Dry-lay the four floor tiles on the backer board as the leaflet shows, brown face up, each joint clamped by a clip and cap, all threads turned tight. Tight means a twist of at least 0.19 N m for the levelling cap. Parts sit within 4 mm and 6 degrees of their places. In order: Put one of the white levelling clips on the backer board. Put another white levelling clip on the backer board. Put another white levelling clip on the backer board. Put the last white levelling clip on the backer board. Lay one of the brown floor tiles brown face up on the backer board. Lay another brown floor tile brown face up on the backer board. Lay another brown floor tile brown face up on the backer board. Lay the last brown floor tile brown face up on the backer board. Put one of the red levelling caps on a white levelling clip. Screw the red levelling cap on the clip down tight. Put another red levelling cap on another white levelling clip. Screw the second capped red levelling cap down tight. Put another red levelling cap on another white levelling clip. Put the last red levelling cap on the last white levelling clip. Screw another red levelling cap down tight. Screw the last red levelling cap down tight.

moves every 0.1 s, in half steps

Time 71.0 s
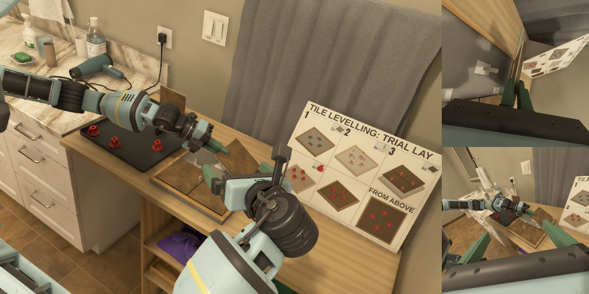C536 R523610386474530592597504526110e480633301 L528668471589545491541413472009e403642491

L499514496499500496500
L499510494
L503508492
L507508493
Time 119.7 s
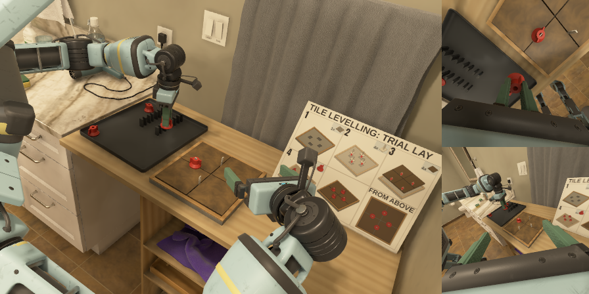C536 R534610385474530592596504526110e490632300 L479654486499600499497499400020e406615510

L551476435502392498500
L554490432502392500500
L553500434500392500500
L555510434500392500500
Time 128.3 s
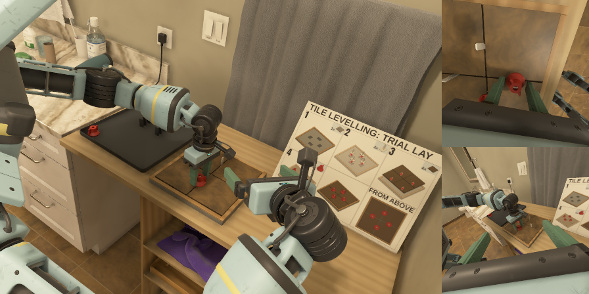C536 R534610385474530592597504526110e490633300 L508681451499600499441499419044e434620471

L500500500500388500500
L500500498500390500500
L500500500502390500500
L500500498502388500500e499510494
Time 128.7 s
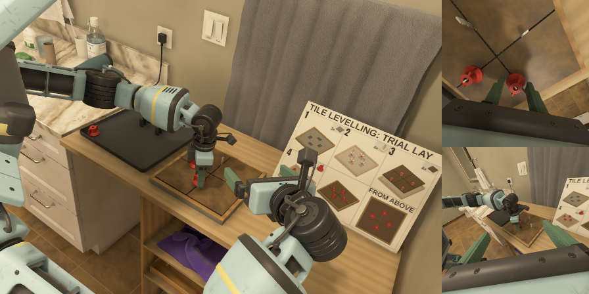C536 R534610385474530592597504526110e490633300 L508681451499600499511499401044e434621470

L500500500500386500500
L500500500500388500500
L500500500502388500500
L500500498502388500500
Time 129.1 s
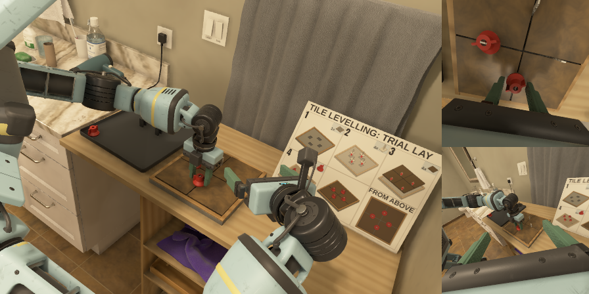C536 R534610385474530592597504526110e490633300 L508681451500600500588500452044e434623469

L500500500500390500500
L500500502500388500500
L500502502500388500500
L502500500500388500500
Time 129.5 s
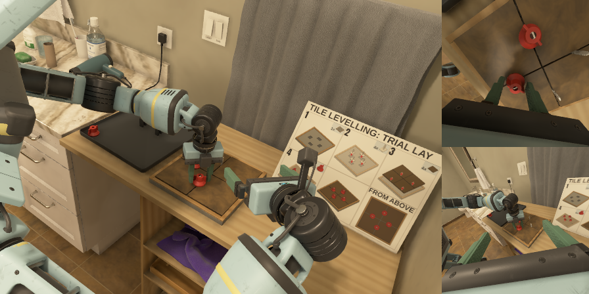C536 R534610385474530592597504526110e490633300 L508681451500600499597500524044e433624469

L502500500502392500500
L500498500502400500500
L500500500500414500460e498516488
L500500500500450500460
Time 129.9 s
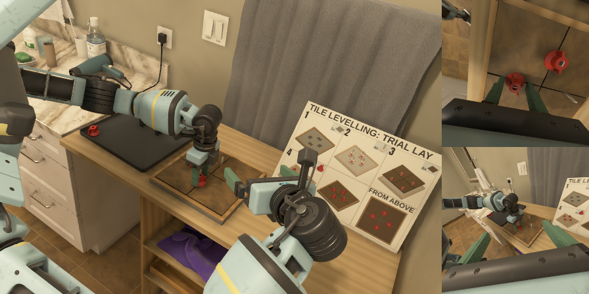C536 R534610385474530592596504526110e490633300 L509681451500600500546500589040e433626467

L498502500500484500460
hold
hold
hold
hold
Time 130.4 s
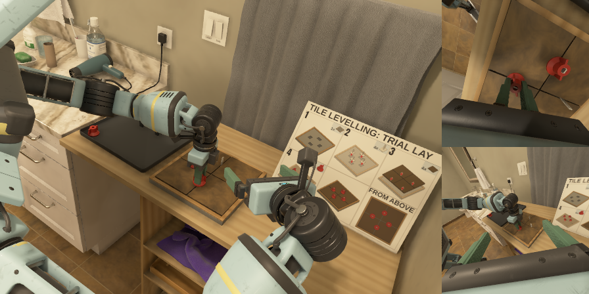C536 R534610385474530592597504526110e490633300 L509681451500600500540500592020e433627467

hold
L500502500500548500500
L500502500500596500500
L500502500500614500500
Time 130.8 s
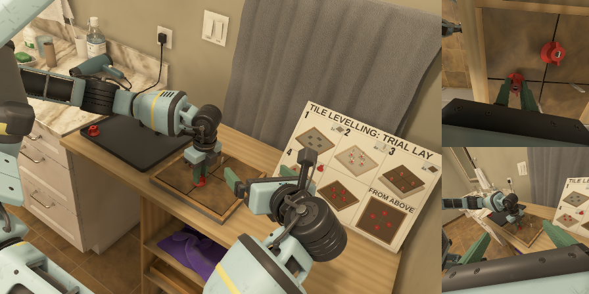C536 R534610385474530592597504526110e490632300 L509681451500600500577500564020e433626468

L500502500500616500500
L500502500500616500500
L500502500500614500500
L500502500500614500500
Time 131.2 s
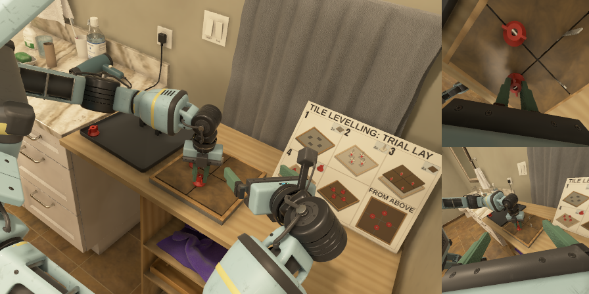C536 R534610385474530592597504526110e490633300 L509681451500600500598500483020e433624469

L500502500500616500500
L500502500500616500500
L500502500500616502500
L500502500500616500500
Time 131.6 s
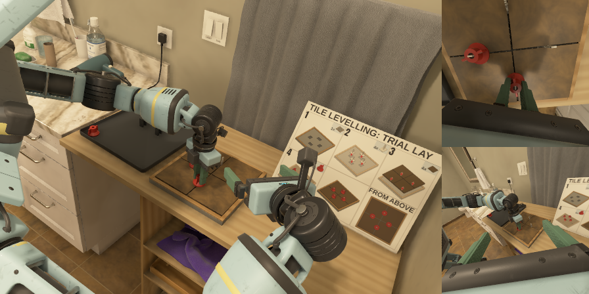C536 R534610385474530592597504526110e490633300 L508681451500600500550500413020e434623469

L500504500500616500500
L500504502500616500500
L500502502500614500500
L500502502500614502500e500502498
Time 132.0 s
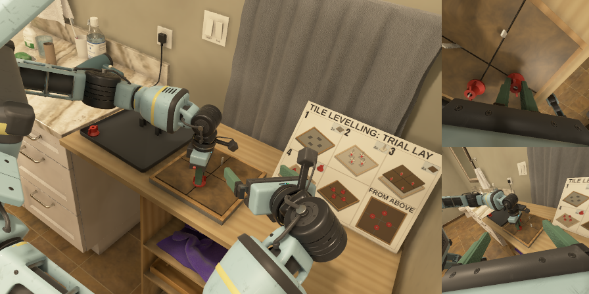C536 R534610385474530592597504526110e490633300 L508681451500600499476499403020e434621470

L500502500500616500500
L500502500500618500500
L500502500500608500500
L500502500500566500500
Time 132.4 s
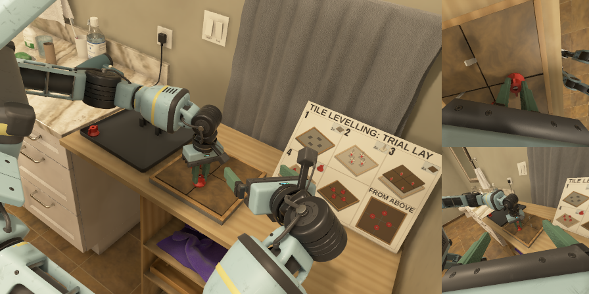C536 R534610385474530592597504526110e490633300 L508681451500600499409499459020e434621470

L500502500500524500500
hold
hold
L500502500500498500524
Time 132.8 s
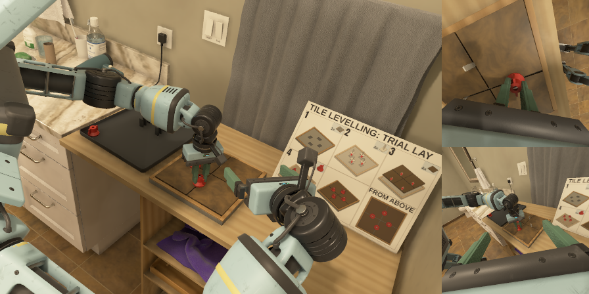C536 R534610385474530592597504526110e490633300 L508681451500600499407499464020e434621471

hold
hold
hold
L500500500500492500500
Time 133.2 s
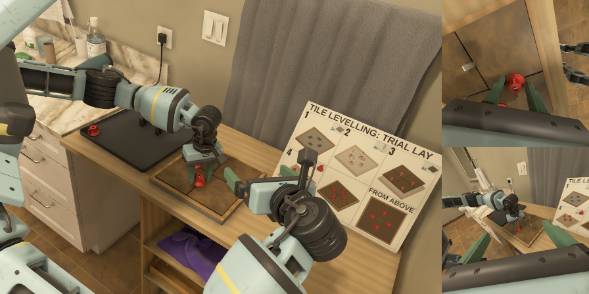C536 R534610385474530592597504526110e490633300 L508682451500600499407499463044e434621471

L500500500500452500500
L500500500500408500500
L500498500500390500500
L500498500500386500500
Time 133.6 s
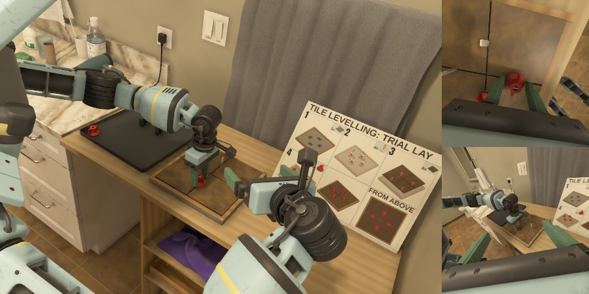C536 R534610385474530592597504526110e490633300 L508681451500600499451499413044e434621471

L500500500502384500500
L500502498502384502500
L500500498500384500500
L500500500500386500500
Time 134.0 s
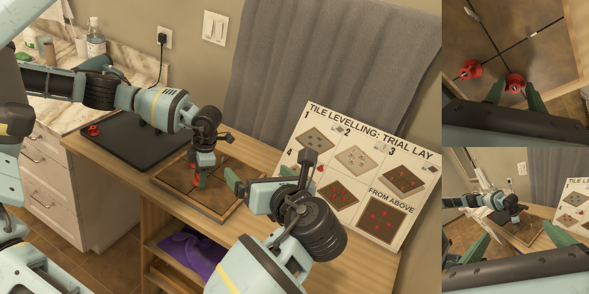C536 R534610385474530592597504526110e490633300 L508681451500600499525500403044e434622470

L500500502500384500500
L500500500500384500500
L500500500502386500500e497512491
L500500500502386500500
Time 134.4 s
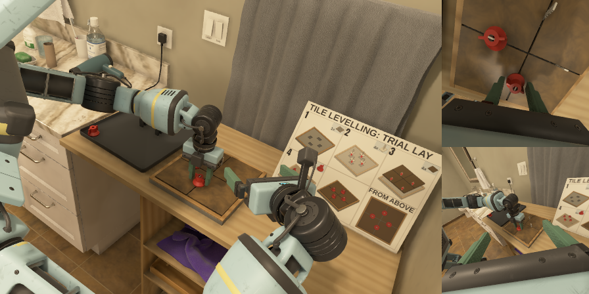C536 R534610385474530592597504526110e490633300 L509681451500600500594500467044e433624469

L500502498500386500500
L500502500500384500500
L500500500500384500500
L500500500500386500500
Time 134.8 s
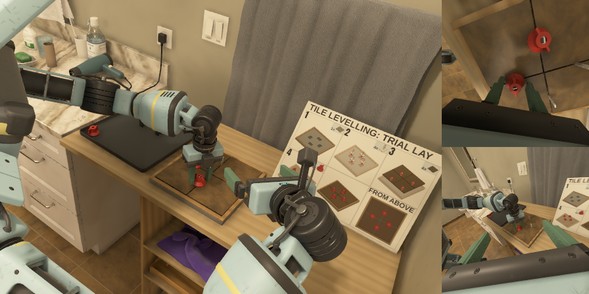C536 R534610385474530592597504526110e490633300 L509681451500600500586500551044e433626468

L500500500500386500500
L502500500502392500460
L500500500500432500460
L500500500500476500460
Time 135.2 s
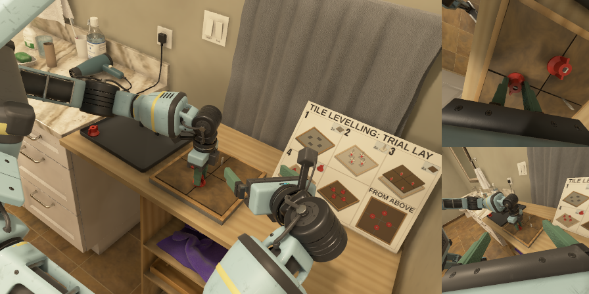C536 R534610385474530592597504526110e490633300 L509681451500600500540500592022e433627467

L500500502500496500471
hold
hold
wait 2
L500502500500548500500
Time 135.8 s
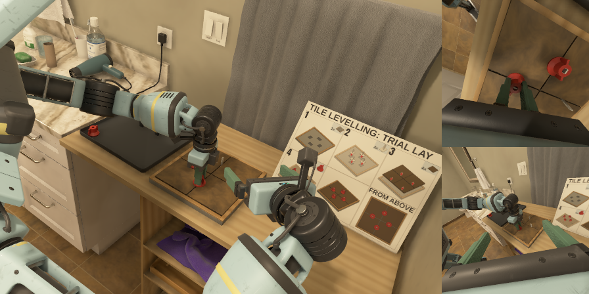C536 R534610385474530592597504526110e490633300 L509681451500600500540500592020e433627467

L500502500500594500500
L500502500500610500500
L500502500500612500500
L500502500500612500500
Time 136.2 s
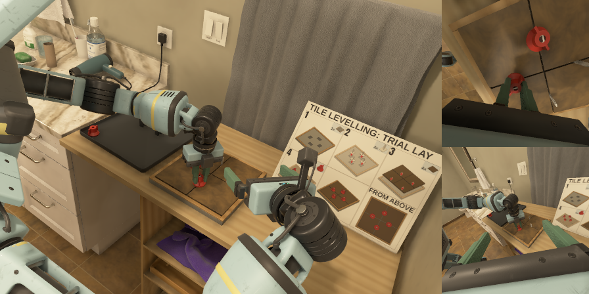C536 R534610385474530592597504526110e490633300 L509681451500600499596500528020e433625468

L500502500500612500500
L500502500500612500500
L500502500500612500500
L500502500500612500500
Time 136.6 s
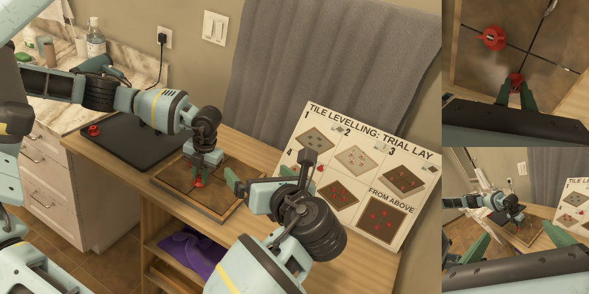C536 R534610385474530592597504526110e490633300 L508682451500600500585500447020e434624469

L500502502500612500500
L500502502500612500500
L500502502500612500500
L500502500500612500500
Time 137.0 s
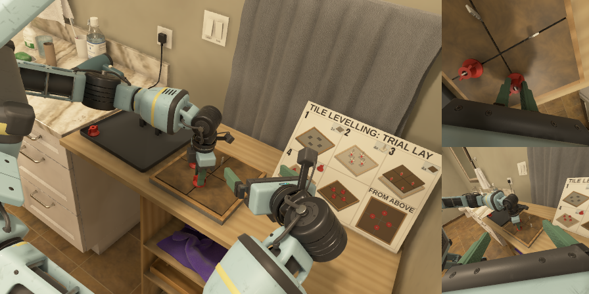C536 R534610385474530592597504526110e490633300 L508682451500600500516500401020e434622470

L500502500500610500500
L500502500500612500500e500502498
L500502500500612500500
L500502500498610500500
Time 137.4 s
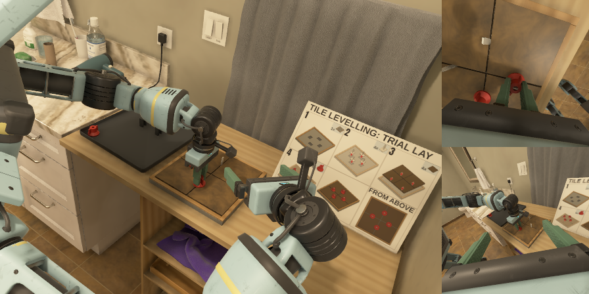C536 R534610385474530592597504526110e490632300 L508682451500600500437500422020e434622470

L500502500498612502500
L500502500500612502500
L500502500500614500500
L500502500500612500500
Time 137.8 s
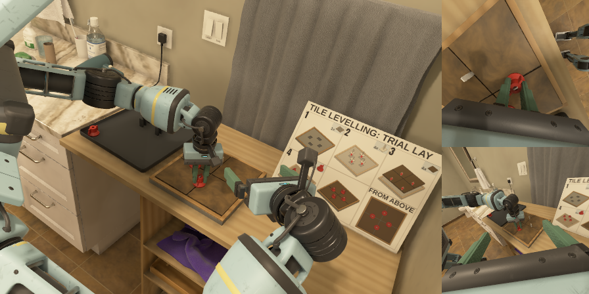C536 R534610385474530592597504526110e490632300 L508682451499600500401499485020e434620470

L500502500500612500500
L500502500500612500500
L500502500500612500500
L500502500500612502500
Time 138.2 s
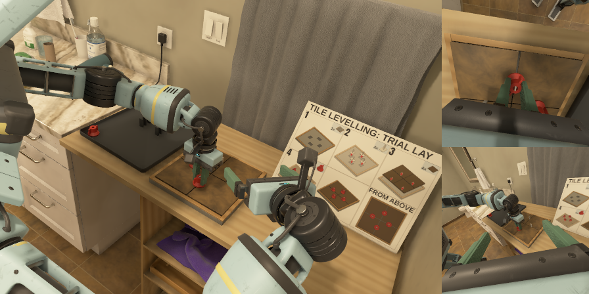C536 R534610385474530592597504526110e490632300 L508682451500600500430500572020e434619470

L500502500500604502500
L500502500500564500500
L500500500500524500500
hold
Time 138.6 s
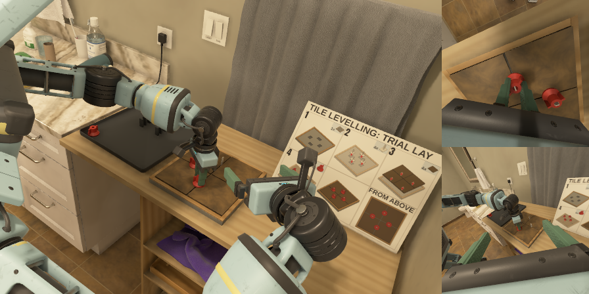C536 R534610385474530592597504526110e490632300 L509682451499600500464500593020e434618470

hold
L500500500500500500524
hold
hold
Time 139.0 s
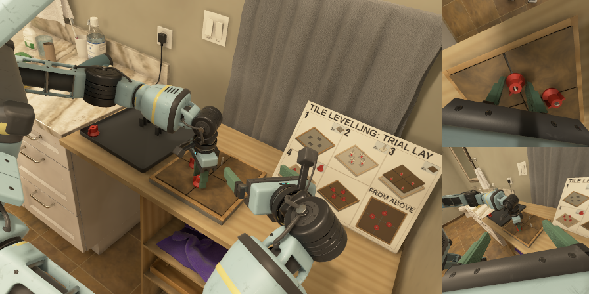C536 R534610385474530592597504526110e490632300 L509682451499600500464500593043e434618470

hold
L500500500500492500500
L500500500500452500500
L500500500500410500500
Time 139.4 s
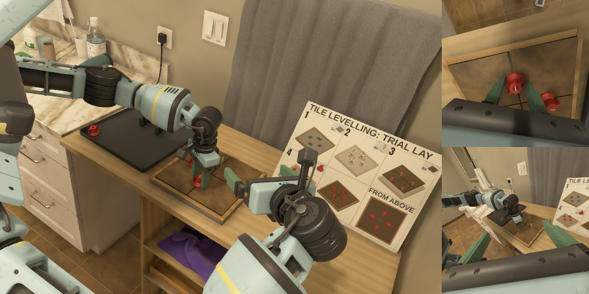C536 R534610385474530592597504526110e490632300 L509682451499600500442500581044e434619470

L500500500500392500500
L500500500500390500500
L500500500500388500500
L500500500500388500500e498512502
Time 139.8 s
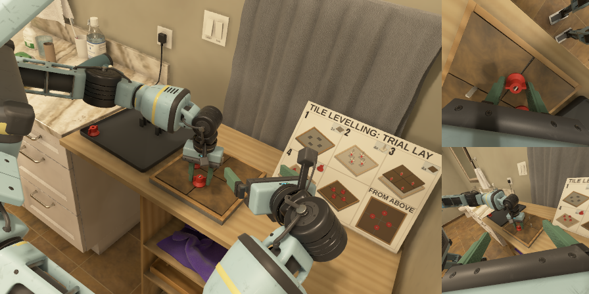C536 R534610385474530592597504526110e490632300 L509682451499600499402499522044e434619470

L500500502500388500500
L498502502502388500500
L500498500502388500500
L500500498500390500500
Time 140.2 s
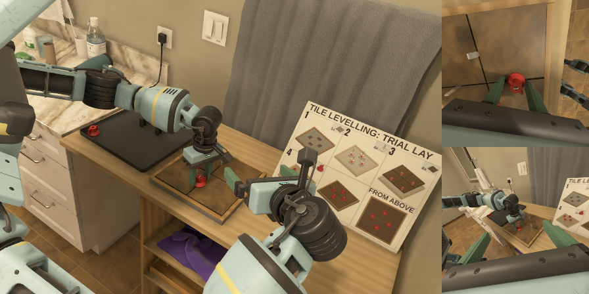C536 R534610385474530592597504526110e490633300 L508682451499600500419499441044e434621470

L500500498500388500500
L498502500500388500500
L500500500502388500500
L500500500502388500500
